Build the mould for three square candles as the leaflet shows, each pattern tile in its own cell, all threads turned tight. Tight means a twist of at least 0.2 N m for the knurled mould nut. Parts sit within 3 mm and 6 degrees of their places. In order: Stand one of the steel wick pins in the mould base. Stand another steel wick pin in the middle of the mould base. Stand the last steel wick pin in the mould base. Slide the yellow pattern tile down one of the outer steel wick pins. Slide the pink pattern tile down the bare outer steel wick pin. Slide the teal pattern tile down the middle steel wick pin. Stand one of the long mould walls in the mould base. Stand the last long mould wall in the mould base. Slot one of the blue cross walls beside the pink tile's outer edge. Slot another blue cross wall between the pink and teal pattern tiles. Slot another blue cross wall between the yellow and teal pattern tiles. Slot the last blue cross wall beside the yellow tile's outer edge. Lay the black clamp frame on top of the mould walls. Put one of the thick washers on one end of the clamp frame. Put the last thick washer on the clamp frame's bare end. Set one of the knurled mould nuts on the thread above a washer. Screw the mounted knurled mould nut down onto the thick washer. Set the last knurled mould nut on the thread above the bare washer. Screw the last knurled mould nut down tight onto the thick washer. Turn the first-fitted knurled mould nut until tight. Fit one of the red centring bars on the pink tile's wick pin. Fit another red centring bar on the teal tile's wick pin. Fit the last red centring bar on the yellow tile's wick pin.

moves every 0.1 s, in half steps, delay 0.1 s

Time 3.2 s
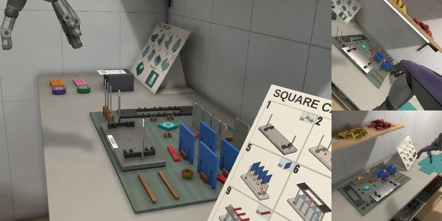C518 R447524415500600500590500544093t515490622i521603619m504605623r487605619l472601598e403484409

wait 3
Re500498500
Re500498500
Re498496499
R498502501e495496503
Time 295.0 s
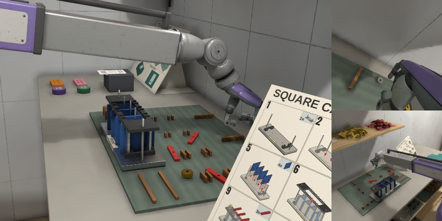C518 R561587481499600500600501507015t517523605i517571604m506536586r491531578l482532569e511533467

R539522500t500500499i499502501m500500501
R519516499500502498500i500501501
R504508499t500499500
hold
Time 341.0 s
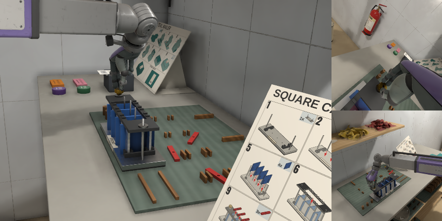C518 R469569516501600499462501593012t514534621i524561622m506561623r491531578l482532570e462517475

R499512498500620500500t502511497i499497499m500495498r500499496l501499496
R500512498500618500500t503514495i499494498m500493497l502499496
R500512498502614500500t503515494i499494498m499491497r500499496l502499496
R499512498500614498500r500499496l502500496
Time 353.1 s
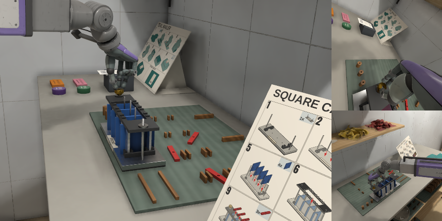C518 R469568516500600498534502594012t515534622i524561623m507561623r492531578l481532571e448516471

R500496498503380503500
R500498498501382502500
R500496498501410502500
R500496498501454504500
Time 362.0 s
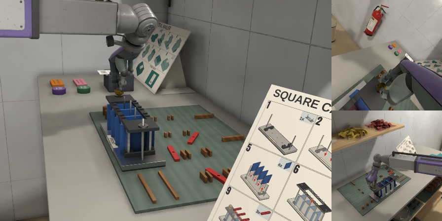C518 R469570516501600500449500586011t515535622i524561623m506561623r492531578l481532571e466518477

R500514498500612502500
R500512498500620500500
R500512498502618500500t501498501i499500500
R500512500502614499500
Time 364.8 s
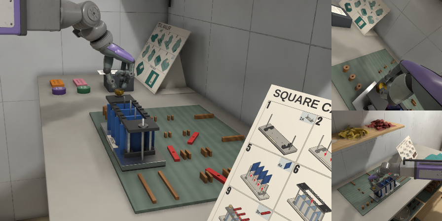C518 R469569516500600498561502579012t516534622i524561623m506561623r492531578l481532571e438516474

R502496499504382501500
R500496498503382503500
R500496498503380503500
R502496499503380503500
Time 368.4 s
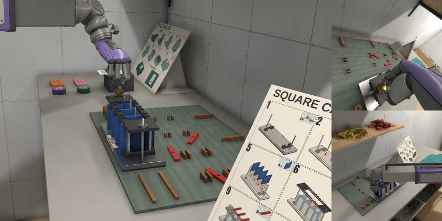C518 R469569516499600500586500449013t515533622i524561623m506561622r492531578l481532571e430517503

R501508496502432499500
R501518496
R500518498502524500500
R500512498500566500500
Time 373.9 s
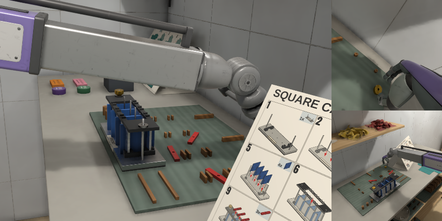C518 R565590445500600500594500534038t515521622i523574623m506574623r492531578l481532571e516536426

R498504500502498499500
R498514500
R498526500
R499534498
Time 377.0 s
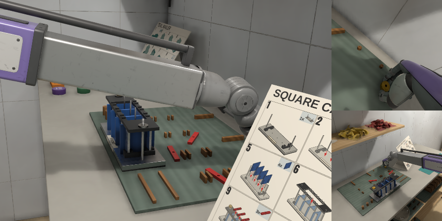C518 R565600445500600501594500534021t515528622i524564623m506564622r492530572l483531564e517544426

Rt501511497i499495499r500499496l501499496
Ri499494499m500494499r500499496l500500497
R498494500t501512497r500499496
R498486500t501512496m500494498r500499496l500501498
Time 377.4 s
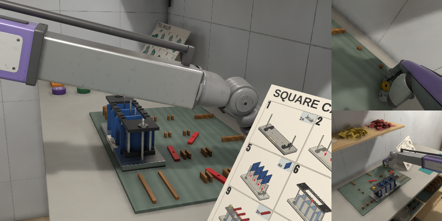C518 R565600445500600501594500534020t515529622i524563623m506564623r492528568l483530559e517544426

R498474500r499500496
R499464498t501512496m500493497l500501498
R499462498t501513496i499493498
R499468498r500501498
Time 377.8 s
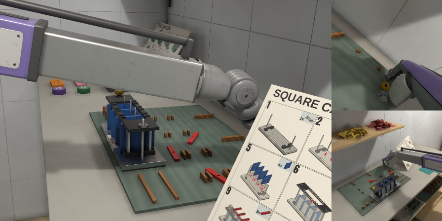C518 R565594445500600501594499534020t515529622i524563623m506564623r492528565l483531557e516539426

R498480500
hold
hold
Rt501514495i498493498
hold
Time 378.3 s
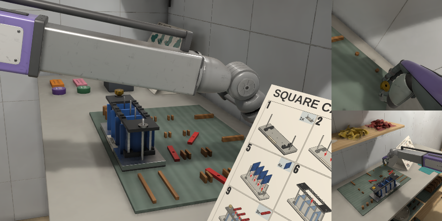C518 R565592445500600501594499534020t515529622i524563623m506564623r492529564l483531556e516537426

B497503500
B490513500
B481524500
B476530500
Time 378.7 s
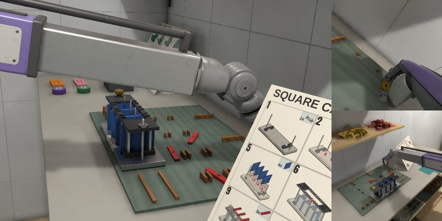C518 R562593446500600501594500534020t515529621i523563622m506564623r492529564l483531556e510537429

B478528500
B484521500
hold
hold
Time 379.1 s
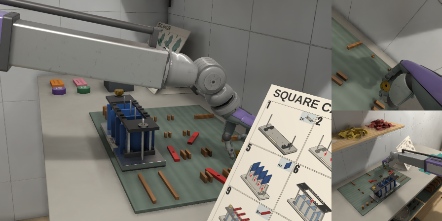C518 R549592453501600500594499534020t515529621i523563622m506564623r492529564l483531556e500538434

hold
hold
hold
hold
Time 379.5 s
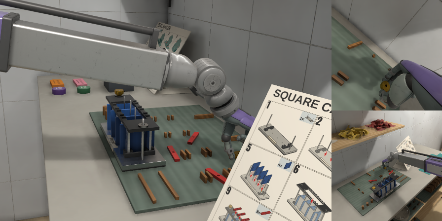C518 R549592453500600501594499534020t515529621i523563622m506564623r492529564l483531556e500537433

hold
R492494498500496500500
R484490500500492500500t500514496
R469482500500484500500
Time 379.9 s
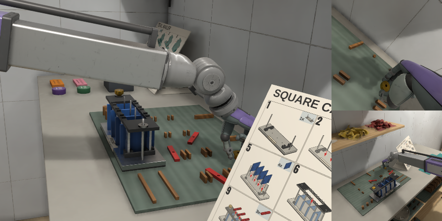C518 R547591453500600500592500538020t515529621i523563622m506564623r492529564l483531556e499537433

R459476500500476500500
R449472499500470500500
R442470500500466500500
R440468501502466500500
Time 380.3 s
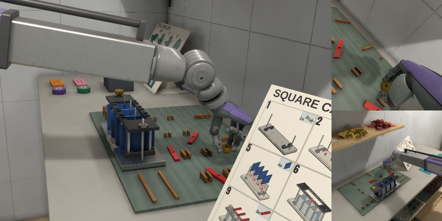C518 R537586453501600500582499557020t514529622i523563622m506564623r492529564l483531556e492533429

R440468501502464500500
R440468501500464502500
R440468501500464502500
R438468501500464502500
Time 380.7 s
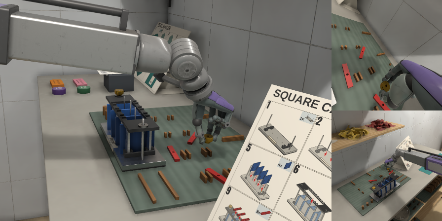C518 R526581454501600500568500573020t514529622i523563622m506564623r492529564l483531556e485527426

R438468499501466502500
R440468501501466502500
R440468501502464500500
R440468501500464500500
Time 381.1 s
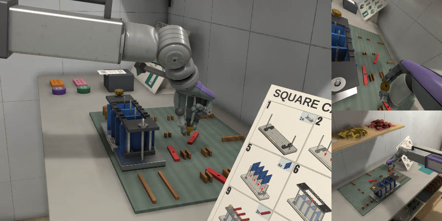C518 R514574454501600501548499588020t514529622i523563622m506564623r492529564l483531556e479522423

R440470499500464502500
R440470501500464502500
R440468501500464502500
R440470501500466502500
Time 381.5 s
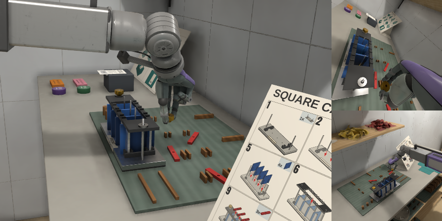C518 R502568454501600500525500597020t514529622i523563622m506564623r492529564l483531556e474517422

R442478500500468502500
R451490500500470502500
R461498500500476502500
R475506500500486502500
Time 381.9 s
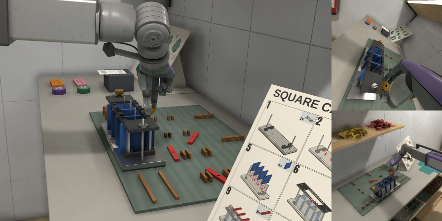C518 R492566455501600500505500600020t514529622i523563622m506564623r492529564l483531556e470514422

R488508499500494502500
R496504499
hold
hold
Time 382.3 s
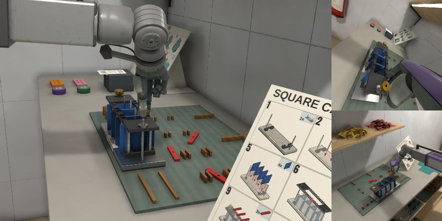C518 R491567455500600500502500600020t514529622i523563622m506564623r492529564l483531556e469515422

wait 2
R498502500502500500500
R496504499502500499500
R496508499502500499500
R496508501502500499500
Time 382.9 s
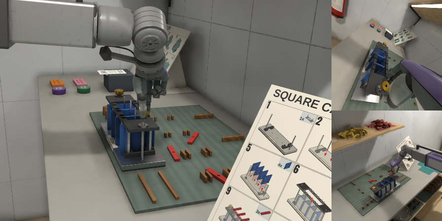C518 R490568455500600501502499600020t514529622i523563622m506564623r492529564l483531556e469517422

R496510499
R498508500
R498506500t502514496m500492497
R498504500
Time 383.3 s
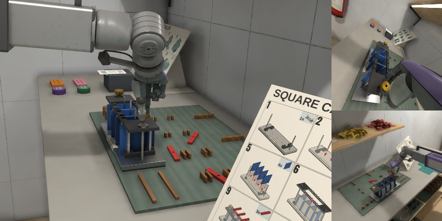C518 R490570455501600501502499600020t514529622i523563622m506564623r492529564l483531556e469518421

hold
hold
hold
R498504500
R498508500
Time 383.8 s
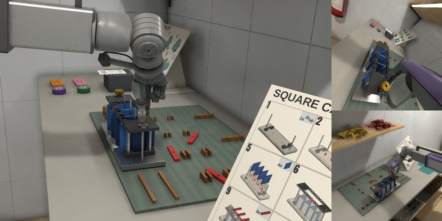C518 R490571455501600501502499600020t514529622i523563622m506564623r492529564l483531556e468519421

R498508500
R498508500500506500500
R500506500500544500500
R500502502500588500500
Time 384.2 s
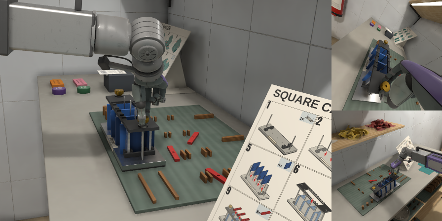C518 R490572455500600501513499599020t514528622i523563622m506563623r492529564l483531556e466520421

R498500500500612498500
R500500500500618498500t503515495i499494499m500493497
R500500500500614498500
R500500500499610498500
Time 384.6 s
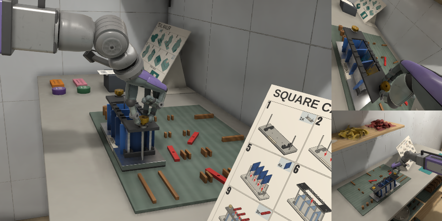C518 R491572455500600500579500561020t514529622i523563623m507564623r492529564l483531556e447520428

R500500500499608498500
R502500500499608498500
R502500500499610498500
R502500499499616498500
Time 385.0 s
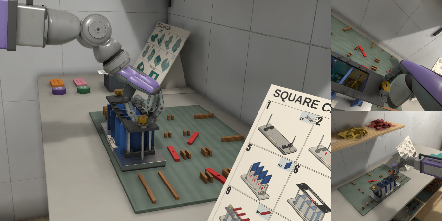C518 R491573455500600500598500481020t514529621i523563623m507564623r492529564l483531556e440520443

R502500499499618498500
R503500497496618499500
R501500496498618500500
R501500496498618500500
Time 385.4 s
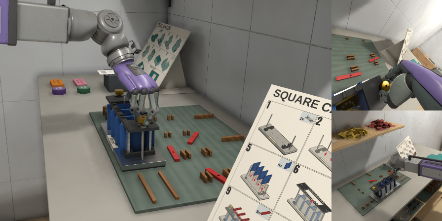C518 R491573455501600499562499421020t515529621i523563623m507564623r492529564l483531556e449520461

R501500496498620501500
R501500496498620501500
R501498496500590502500
R501498496500546502500
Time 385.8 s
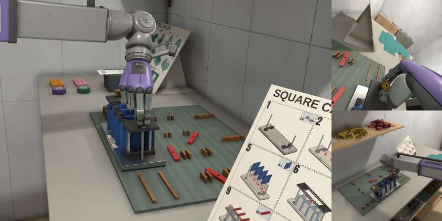C518 R491573455500600499490499400020t515529621i523563623m507564623r492529564l483531556e468520470

hold
hold
Rt504514496
Rt502507498i500497499m500496499
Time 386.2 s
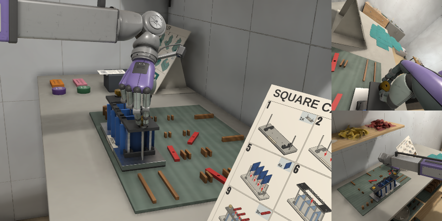C518 R491573455499600499485498401020t515529621i523563623m507564623r492529564l483531556e470521470

Rt499500500i500501500m500501500r500500499
Rt500499500r500499500
R499500498i500501500m500501500r499500500
Rt501500500i500501500m500501500r500501500
Rt500499500i500502500m500502500r500501500
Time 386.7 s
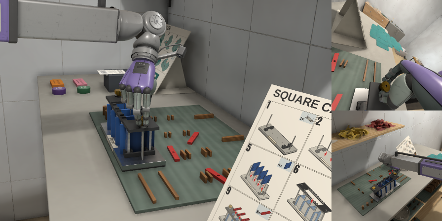C518 R491573454499600499485498401024t515526622i523565623m507566623r492529564l483531556e470521470

Rt500495500i500506500m500506500r500500501l500500502
Rt500493500i500507500m500507500r500500507l500500507
Rt500496500i500506500r499501507l500499508
Rt500499500r499501505l500500506
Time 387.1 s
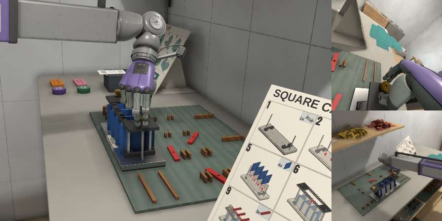C518 R491573454499600498485498401036t515521622i523571623m507572623r492529570l483531562e470521470

Rr500501503l500500505
Rr500501503l500500505
R500492498r500501503
R500484498r499501503l500501502
R499478498r500501502l500501502
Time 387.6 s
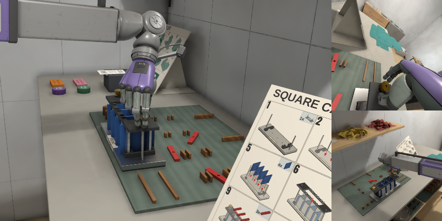C518 R491572454499600498485498401036t515521622i523572623m507573623r492531576l482531568e470520470

R499474498r500500502
R499480498l500501502
Rl500501502
hold
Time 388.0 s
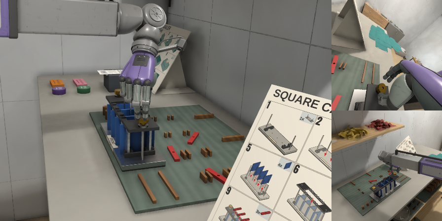C518 R491568454499600498485498401036t515521622i523572623m507573623r492531578l482532570e470517470

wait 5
Rt500502500i500499500m499498500
R496498499502494499500t500506500i500496500m499494500
R496498499502456499500t500509500i500493500m500491500
R498498500502412499500t500511500i500490500
R498498500500388498500t500504500i500496500m500495500
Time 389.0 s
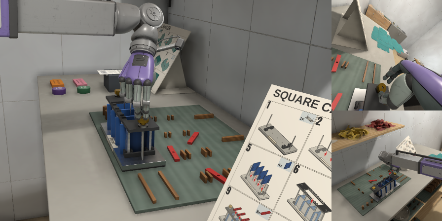C518 R491568455500600500504500400024t515528622i523567623m506566623r492531578l482532570e462516468

R497498497500382498500t500504500i500496500m500496500
R497498497500382498500t501503499m500497499
R499498498500380498500t502513495i499492498m500493497r500499497l501500498
R499498498500382498500t500501500i500498500m500499500r499500500l501500500
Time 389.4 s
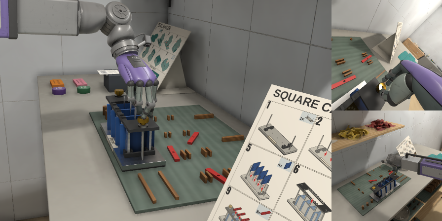C518 R491568455499600500575500434013t515534621i523562623m506561622r492531578l482532570e445516455

R499498498500384498500t500504499i500497500m500498500r500500499l501500500
R499498498502384499500t501508497i499495499m499496499r500499496l501500497
R499498498502386499500t500496501i500502500m500501500r500500501l500501501
R501496496502388499500m500503501r500500501
